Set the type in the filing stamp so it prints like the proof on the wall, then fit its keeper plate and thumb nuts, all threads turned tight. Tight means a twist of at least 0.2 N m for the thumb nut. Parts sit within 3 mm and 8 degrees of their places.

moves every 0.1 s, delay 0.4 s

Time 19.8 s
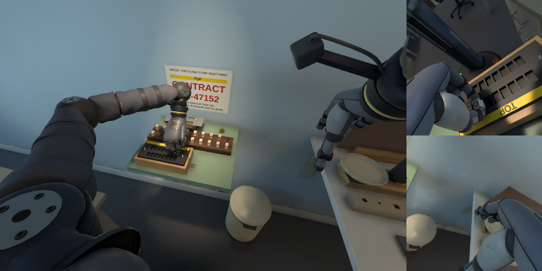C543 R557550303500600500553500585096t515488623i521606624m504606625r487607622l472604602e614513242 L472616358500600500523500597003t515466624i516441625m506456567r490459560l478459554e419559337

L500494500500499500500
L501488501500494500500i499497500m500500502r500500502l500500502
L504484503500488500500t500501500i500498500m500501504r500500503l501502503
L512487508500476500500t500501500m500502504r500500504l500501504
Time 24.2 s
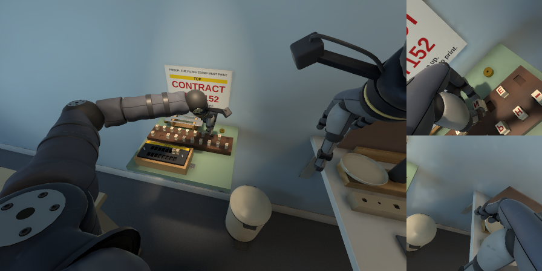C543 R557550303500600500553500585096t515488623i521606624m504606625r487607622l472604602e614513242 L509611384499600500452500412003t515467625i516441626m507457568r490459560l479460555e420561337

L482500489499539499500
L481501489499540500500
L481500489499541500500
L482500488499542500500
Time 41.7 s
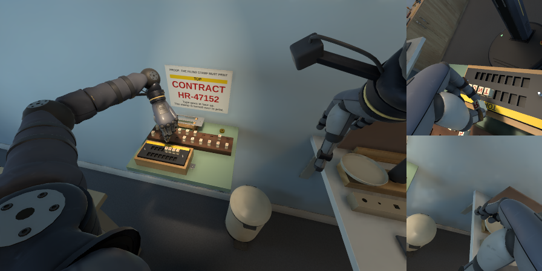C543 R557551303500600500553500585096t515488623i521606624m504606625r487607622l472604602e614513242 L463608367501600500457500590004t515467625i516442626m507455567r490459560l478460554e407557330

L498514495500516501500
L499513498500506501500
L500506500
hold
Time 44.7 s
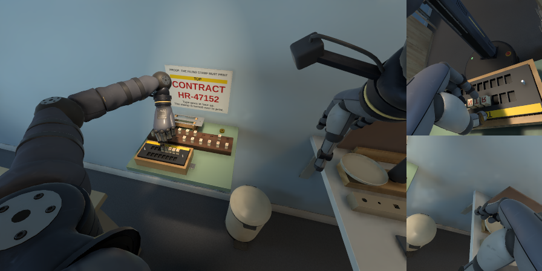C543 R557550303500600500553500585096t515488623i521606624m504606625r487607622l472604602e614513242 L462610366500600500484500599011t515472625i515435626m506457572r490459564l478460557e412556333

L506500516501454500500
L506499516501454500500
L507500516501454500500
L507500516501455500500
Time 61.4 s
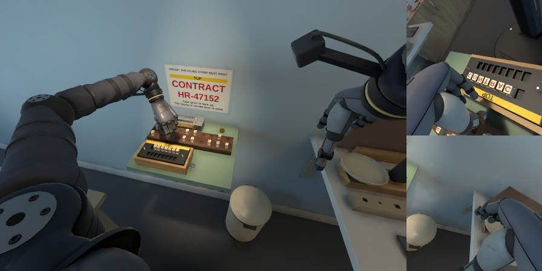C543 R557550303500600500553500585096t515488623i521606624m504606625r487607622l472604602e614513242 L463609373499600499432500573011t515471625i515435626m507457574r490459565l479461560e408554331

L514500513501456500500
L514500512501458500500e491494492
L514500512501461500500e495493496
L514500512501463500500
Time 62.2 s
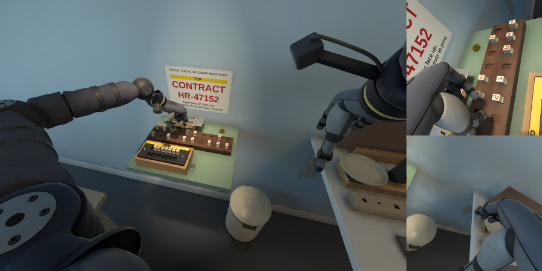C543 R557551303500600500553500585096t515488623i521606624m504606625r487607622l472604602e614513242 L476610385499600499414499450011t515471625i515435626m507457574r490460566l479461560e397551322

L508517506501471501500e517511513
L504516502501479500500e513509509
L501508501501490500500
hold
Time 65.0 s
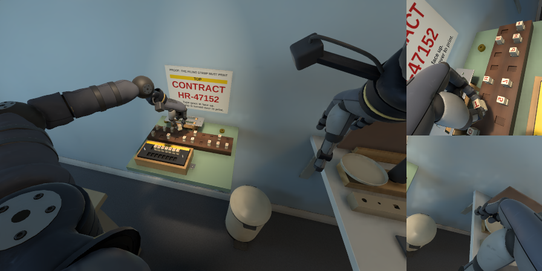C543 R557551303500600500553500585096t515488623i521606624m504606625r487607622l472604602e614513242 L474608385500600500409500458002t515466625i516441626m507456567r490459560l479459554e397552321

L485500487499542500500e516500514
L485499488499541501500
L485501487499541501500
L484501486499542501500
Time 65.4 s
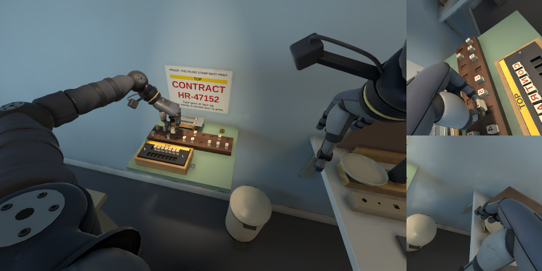C543 R557551303500600500553500585096t515488623i521606624m504606625r487607622l472604602e614513242 L469608381500600501401500512002t515466625i516441626m507456567r490459560l479459554e399554323

L484501486499542501500
L483500486500542501500
L481500485500542501500e505497504
L481501484500539502500e501495502
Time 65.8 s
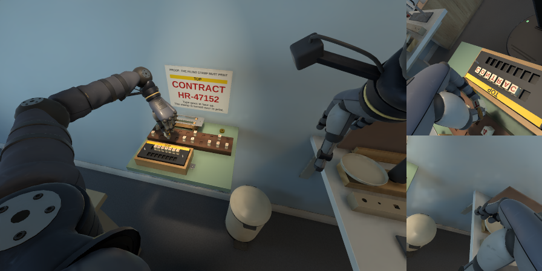C543 R557551303500600500553500585096t515488623i521606624m504606625r487607622l472604602e614513242 L462608375501600500427500568002t515466625i515441626m507456567r490459560l479459554e406555329

L481503485500536502500e497493499
L485507488499527501500e497495498
L493513494499514501500e500498500
L498514498500506501500
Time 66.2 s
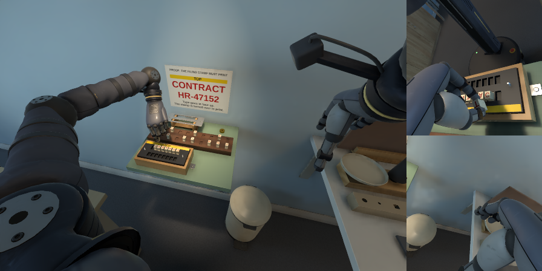C543 R557550303500600500553500585096t515488623i521606624m504606625r487607622l472604602e614513242 L454607368501600500489500599002t515466625i515441626m507456567r490459560l479459554e409554331

L500507500
hold
hold
hold
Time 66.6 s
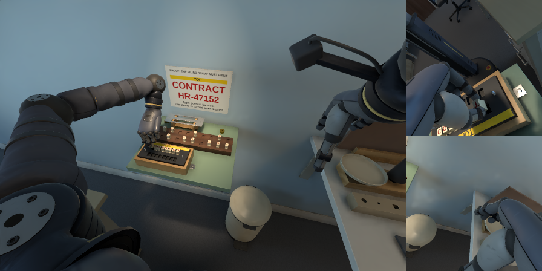C543 R557551303500600500553500585096t515488623i521606624m504606625r487607622l472604602e614513242 L449612364500600500522500597002t515466625i515441626m507456567r490459560l479459554e408553331

L500500501500499500500
L500501501500498500500
L500502501
L500503500
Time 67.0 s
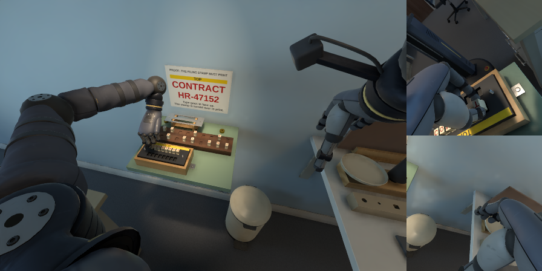C543 R557551303500600500553500585096t515488623i521606624m504606625r487607622l472604602e614513242 L449613364500600500523500597002t515466625i515441626m507456567r490459560l479459554e408553331

L500504500
L500505500
L500506500
L500504499
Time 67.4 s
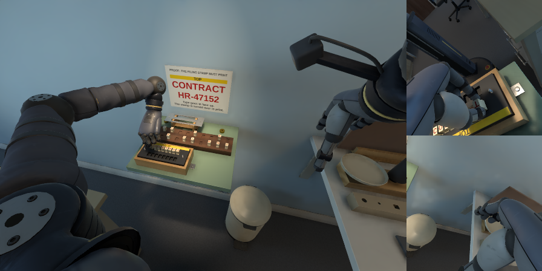C543 R557551303500600500553500585096t515488623i521606624m504606625r487607622l472604602e614513242 L449613364500600500522500598002t515466625i515441626m507456567r490459560l479459554e408553331

hold
hold
L500500500t500492498i501508498
L500501500t500497499i501504499
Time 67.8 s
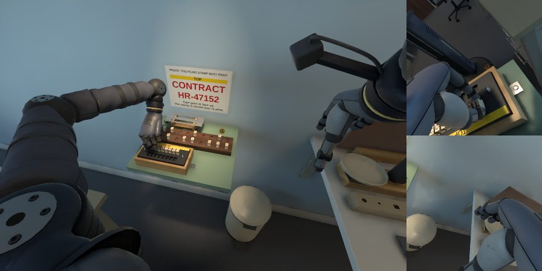C543 R557551303500600500553500585096t515488623i521606624m504606625r487607622l472604602e614513242 L449616364500600500522500598002t515466625i515441626m507456567r490459560l479459554e408554331

Lt500501500i500499500
L500499500t500502500i500498500
L500497500t500503500i499497500
L500495500500499500500t500504500i499496500
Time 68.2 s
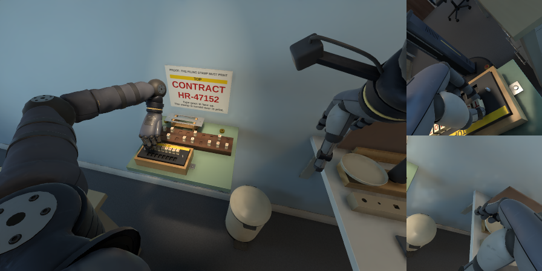C543 R557551303500600500553500585096t515488623i521606624m504606625r487607622l472604602e614513242 L449616364500600500522500598002t515466625i515440627m507456567r490459560l479459554e408554331

L502489500500496500500t500505499i499494499m500500502r500500502l500500502
L505483500500492500500i500496499m500501503
L515486501500483500500t501501499i500499499m500501504
L526493503500474500500m499501503r500500502l500500502
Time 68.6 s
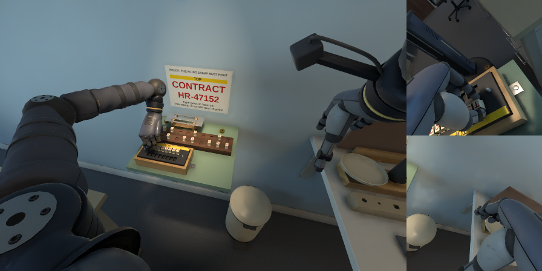C543 R557551303500600500553500585096t515488623i521606624m504606625r487607622l472604602e614513242 L449615364500600500522500598006t514469625i515438626m507456567r490459560l479459554e408554331

L533498505500465500500m499500502r500500502
L536500505500459500500m500500502r500500502
L536500504500456500500r500500502l500501501e494498496
L534500503500455500500m500499502e489495493
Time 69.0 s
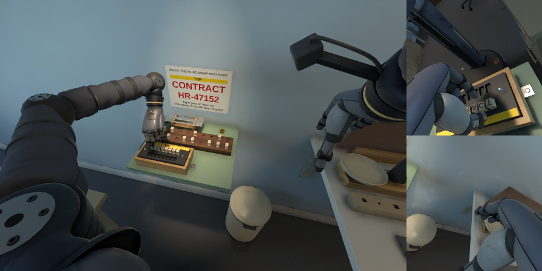C543 R557551303500600500553500585096t515488623i521606624m504606625r487607622l472604602e614513242 L454610365500600500502500600011t515472624i515434625m507457571r490459562l478459556e408553331

L532499503501455499500
L531500504501455499500r500501501l501501501
L531500504501455499500
L530500503501456499500r500501501
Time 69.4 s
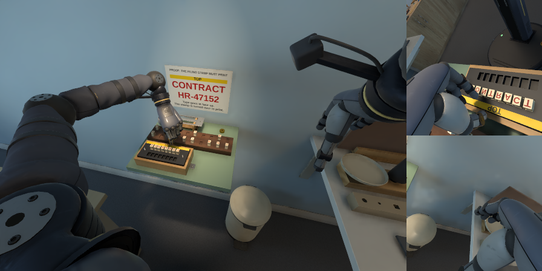C543 R557551303500600500553500585096t515488623i521606624m504606625r487607622l472604602e614513242 L469610367499600500443500582011t515472624i515434625m507458573r490459564l478460558e409553331

L528500502501458499500l500500501
L527500502500461500500
L526500503500464500500
L525500503501466500500
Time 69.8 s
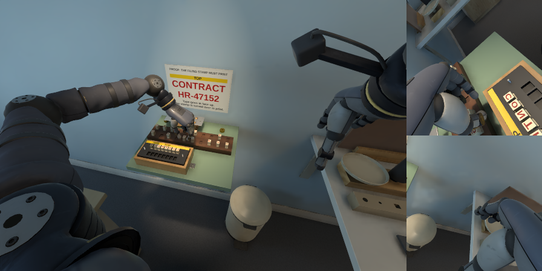C543 R557550303500600500553500585096t515488623i521606624m504606625r487607622l472604602e614513242 L483609368499600500404499527011t515472624i515434625m506457574r490460566l479461559e403552327

L524501502501467500500
L526500502501466500500
L529500502501465500500e525509517
L531502503501464500500e536515521
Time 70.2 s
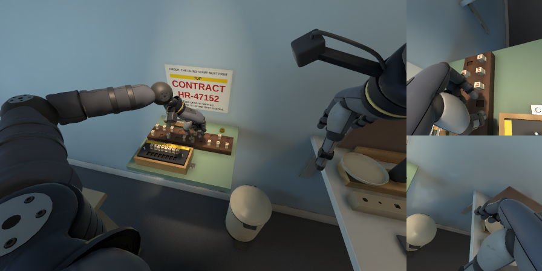C543 R557550303500600500553500585096t515488623i521606624m504606625r487607622l472604602e614513242 L495609370499600499405498469011t515472624i515434625m506457574r490460566l478461560e402551326

L532507504501462500500
L528512504501466500500
L518518502501474501500
L508517500501484501500
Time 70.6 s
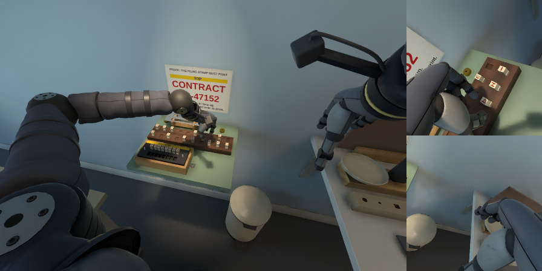C543 R557550303500600500553500585096t515488623i521606624m504606625r487607622l472604602e614513242 L507610371500600499433499425011t515472624i515434625m506457574r490460566l478461560e410553332

L502509499501493500500
hold
hold
hold
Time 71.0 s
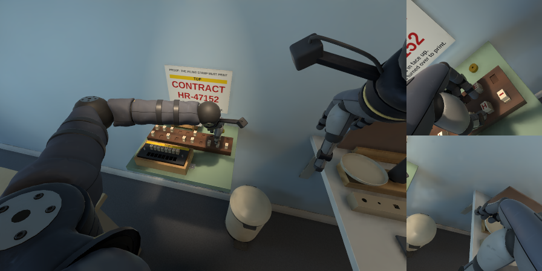C543 R557551303500600500553500585096t515488623i521606624m504606625r487607622l472604602e614513242 L517616372500600500473500404011t515472624i515434625m506457574r490460566l478461560e428560340

L500508500t500496500i501505500
L500514500
L499510500i500505500
Lt500496500i500505500
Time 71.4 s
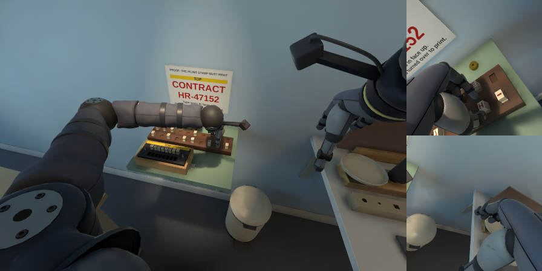C543 R557551303500600500553500585096t515488623i521606624m504606625r487607622l472604602e614513242 L517617372500600500476501403011t515472624i515434625m506457574r490460566l478461560e430562340

L500500499i500505500
Lt499501500i500502500
Lt500497499i501505498m500500499r500500499l501500499
Lt500496499i501506498m500500497r500500497l501500497
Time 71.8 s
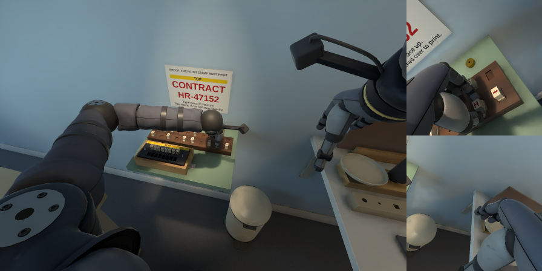C543 R557551303500600500553500585096t515488623i521606624m504606625r487607622l472604602e614513242 L517621372500600500476500403005t515468624i516439626m506457574r490460566l478461560e430563340

L500500500499500501500t501493498i501506498
L500499500m500500497r500500497
L500493500500501500500m500500497r500500497l500500498
L500485500500503500500t500495499m500500497l500500498
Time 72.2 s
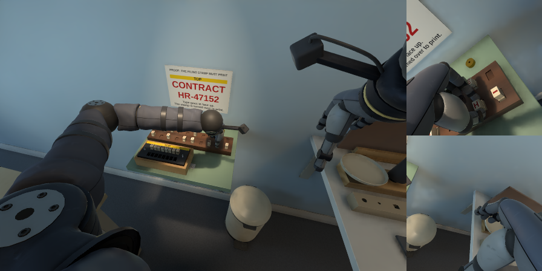C543 R557551303500600500553500585096t515488623i521606624m504606625r487607622l472604602e614513242 L517621372500600500476501403004t515468624i516441625m506456574r490460566l479461559e430563340

L498479499500511500500m500500497r500499498l500499498
L494476497500523500500e477483494
L488478494500533499500
L482484491499539499500m500500499r500499499l500500499
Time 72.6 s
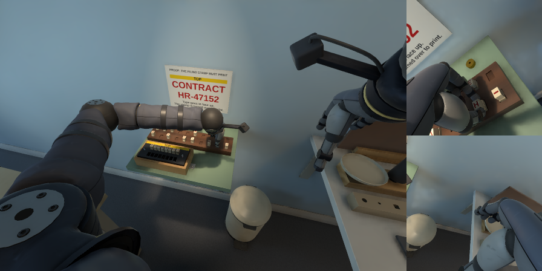C543 R557551303500600500553500585096t515488623i521606624m504606625r487607622l472604602e614513242 L517620372500600500475500403003t515467624i516441625m506456570r490460562l479461556e430563340

L479491490499540499500
L480495490500539499500
L481498490500538499500
L482499491500538499500
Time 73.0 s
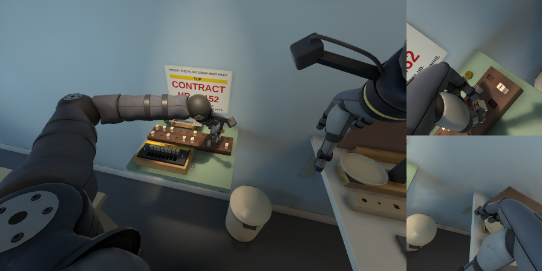C543 R557551303500600500553500585096t515488623i521606624m504606625r487607622l472604602e614513242 L513610370499600500440499420004t515467624i516441625m506456568r490459560l478460555e421557338

L482500491499539499500
L482501491499540500500
L482500491500541500500
L482500490499542500500t502494499e507501505
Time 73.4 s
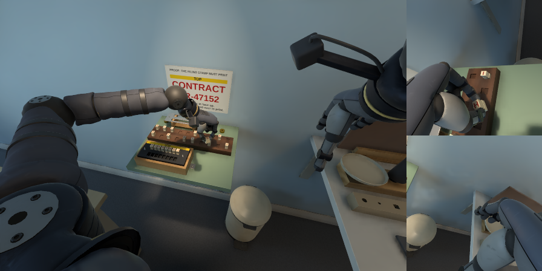C543 R557551303500600500553500585096t515488623i521606624m504606625r487607622l472604602e614513242 L504608365499600500405499468004t515467624i516441625m506456567r490459560l478460554e408554331

L481500489499542500500e513500509
L481500489499542500500
L480501489499542500500
L480501489499542501500
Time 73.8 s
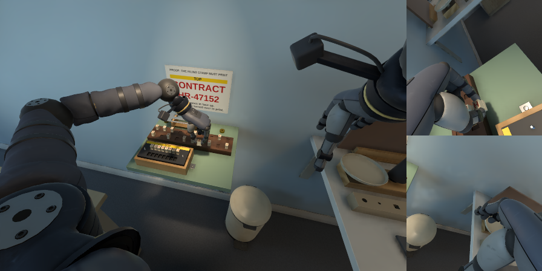C543 R557551303500600500553500585096t515488623i521606624m504606625r487607622l472604602e614513242 L496608361500600501404499528004t515467624i516441625m506456567r490459559l478460554e407555330

L479500489500542501500
L478500488500542501500e510498506
L477501487499541501500e508497505
L477502487499538501500
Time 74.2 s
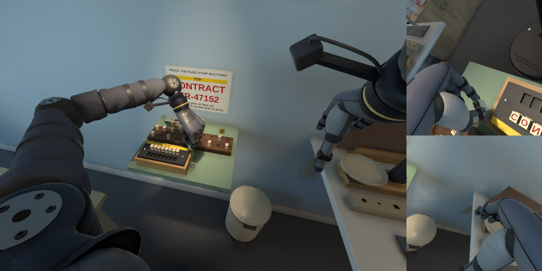C543 R557551303500600500553500585096t515488623i521606624m504606625r487607622l472604602e614513242 L488608357501600500440500580003t516467625i516441625m506456567r490459559l478460554e412556333

L479505489500531501500t500494498
L487512493500519502500
L495515498500509502500
L499510500
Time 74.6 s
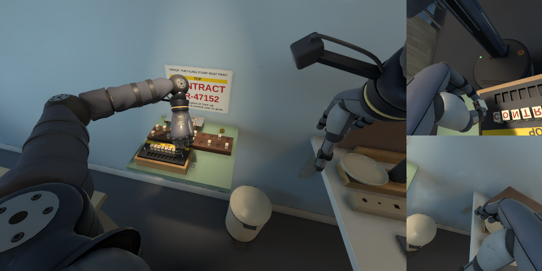C543 R557550303500600500553500585096t515488623i521606624m504606625r487607622l472604602e614513242 L478608352501600500498500600003t516467625i516441625m506456567r490459559l478460554e416556335

hold
hold
hold
hold
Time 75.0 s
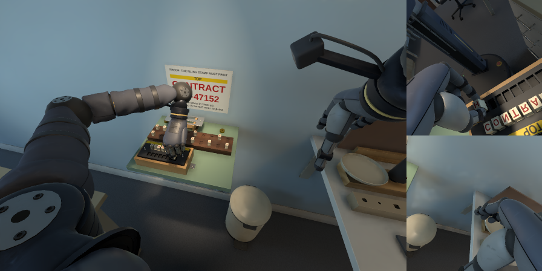C543 R557550303500600500553500585096t515488623i521606624m504606625r487607622l472604602e614513242 L473612349500600500523500597003t516467624i516441625m506456567r490459559l478460554e416557335

hold
L501501499500502500500
L501502499500503500500
L501503500
L500504500
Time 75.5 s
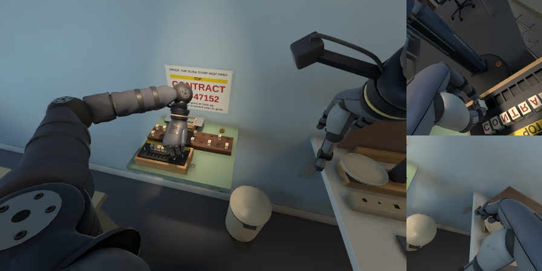C543 R557550303500600500553500585096t515488623i521606624m504606625r487607622l472604602e614513242 L473613349499600500523500597003t516467624i516441625m506456567r490459559l478460554e416558335

L500505500
L500506500
L500505500
hold
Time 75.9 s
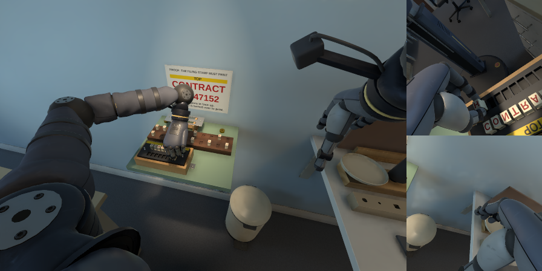C543 R557550303500600500553500585096t515488623i521606624m504606625r487607622l472604602e614513242 L474613349499600500526500597003t516467624i516441625m506456567r490459559l478460554e417558336

hold
L500500499t500495499i501505499
L500501499t500498500i500502500
Lt500501500i500499500
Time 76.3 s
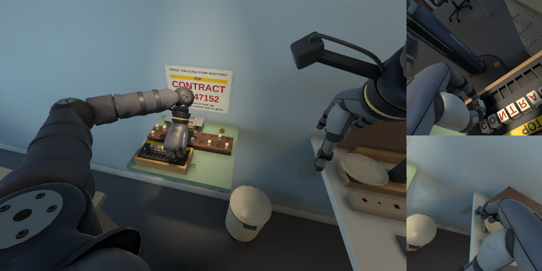C543 R557550303500600500553500585096t515488623i521606624m504606625r487607622l472604602e614513242 L474616349499600500526500597003t516467624i516441625m506456567r490459559l478460554e417559336

L500499500t500502500i499498500
L500498500t500503500i499496500
L500495500t500504500i499496500
L501488501500495499500t500502500i500496500m500500502r500500501l500500501
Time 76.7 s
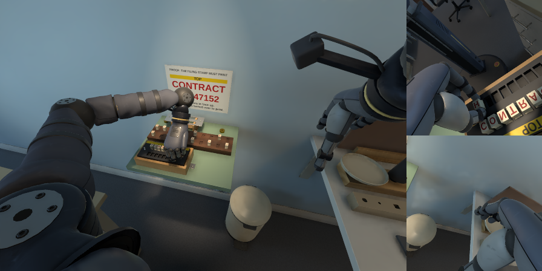C543 R557550303500600500553500585096t515488623i521606624m504606625r487607622l472604602e614513242 L474616349499600500526500597004t516467625i516441626m506456567r490459559l478460554e417559335

L502483504500488499500m500501503r500501503l500500502
L505486513500476500500i500498500m500500505r500501505
L509493521500464500500m500500505r500501505l500500502e497495499
L510498524500457500500m500500502r500500502
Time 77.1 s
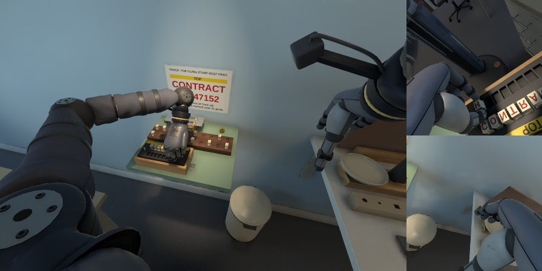C543 R557550303500600500553500585096t515488623i521606624m504606625r487607622l472604602e614513242 L474615349499600500526500597009t516471625i515438626m506456567r490459559l478460554e417559335

L510500523500454500500m500500502r500500502l500500502
L509500522500453500500
L509499521500452500500
L509500521501452500500l501501502
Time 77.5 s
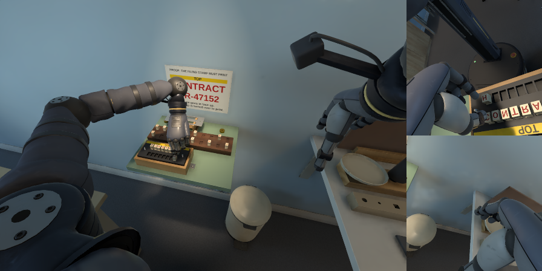C543 R557550303500600500553500585096t515488623i521606624m504606625r487607622l472604602e614513242 L475610353500600500498500600011t515472625i515435626m507457571r490460563l478460556e415557335

L509500520501453500500e481493487
L509500520501453500500
L509500519501453500500
L508501518501455500500
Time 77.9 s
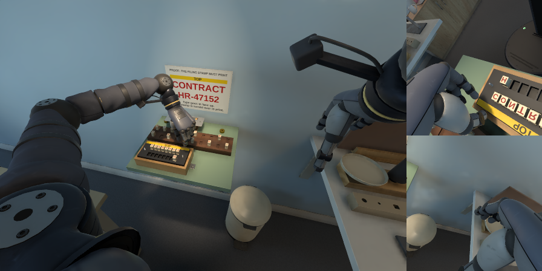C543 R557551303500600500553500585096t515488623i521606624m504606625r487607622l472604602e614513242 L480610364499600499427500568011t515472625i515435626m507457574r490460566l478460558e409557331

L508501517501457499500
L508500517501459499500
L509500517501460500500
L510502518501461501500
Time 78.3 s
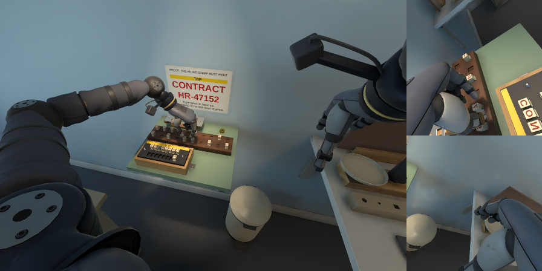C543 R557551303500600500553500585096t515488623i521606624m504606625r487607622l472604602e614513242 L485610373499600499400499503011t515472625i515435626m507457574r490460566l479461559e402554326

L510505519501460501500
L509509519501460500500
L507515514501465500500
L504518508501473501500
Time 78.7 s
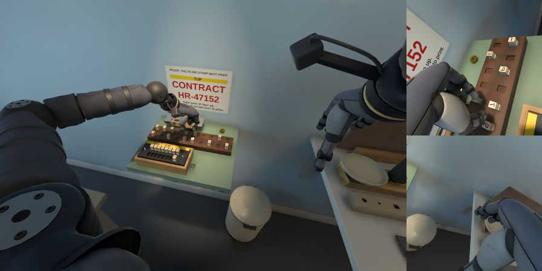C543 R557551303500600500553500585096t515488623i521606624m504606625r487607622l472604602e614513242 L488610381500600499418499442011t515472625i515435626m507457574r490460566l479461559e401554325

L502513502501485501500
hold
hold
hold
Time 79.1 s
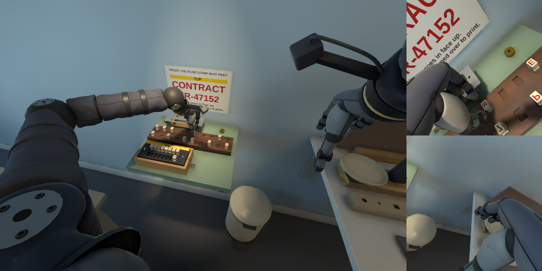C543 R557551303500600500553500585096t515488623i521606624m504606625r487607622l472604602e614513242 L492614389501600499463499407011t515471625i515435626m507457574r490460566l479461559e409557331

L500508500t499495500i500506500
L499514500
L499511500t500494500i501507500
L500503500500500500500t500495500i501507500
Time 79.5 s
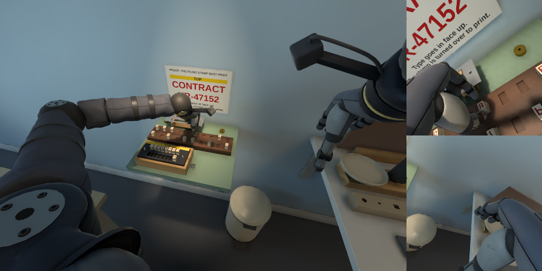C543 R557551303500600500553500585096t515488623i521606624m504606625r487607622l472604602e614513242 L492617390500600500476500403011t515471625i515435626m507457574r490460566l479461559e412559333

Lt501498499i501504499
Lt501494498i501507497m500500498r500500498l500500498
Lm500500497r500500497
Lt500491498i501508498m500500497l500500497
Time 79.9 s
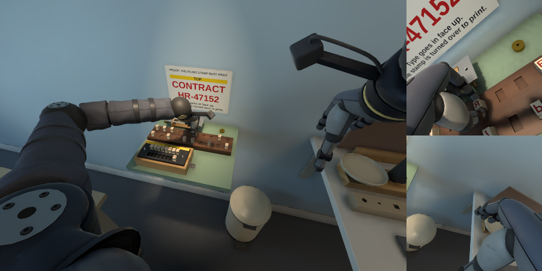C543 R557551303500600500553500585096t515488623i521606624m504606625r487607622l472604602e614513242 L492621390500600500476500403004t515467625i515440626m507457574r490460566l479461559e412560333

L500497499t500492498m500500497r500500497
L500486499m500500497r500500497l501499498
L499475498
L494472490m500500497r500499498l500499498
